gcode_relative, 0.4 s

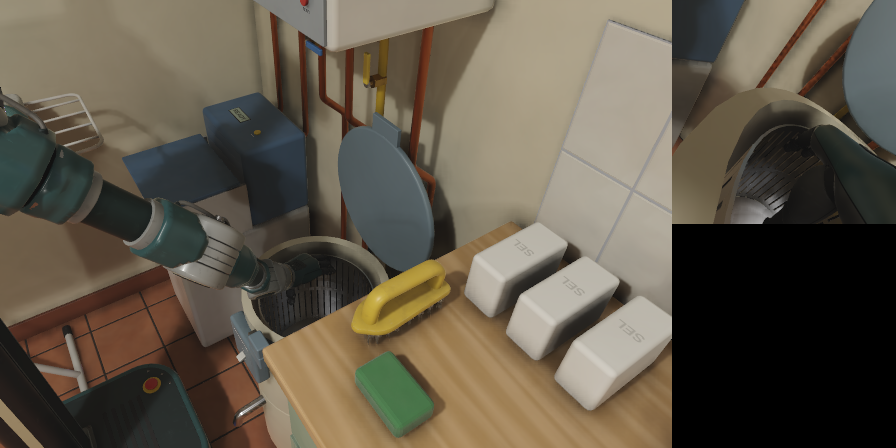R 549 -18 524, 26 9 -96, 92 28 27, 96, tips 15 -12 123, 18 100 126, 5 109 125, -12 107 121, -28 105 102. Camera 166 -751 1480, 40 62 -68, 84 -54 0

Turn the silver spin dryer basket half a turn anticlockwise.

G91 G1 X-35.5 Y6.3 Z0.3 A-0.2 B-0.2 C9.2 S96.0
M100 (index) 2.8 4.0 -1.8
M100 (middle) 0.3 -2.1 0.8
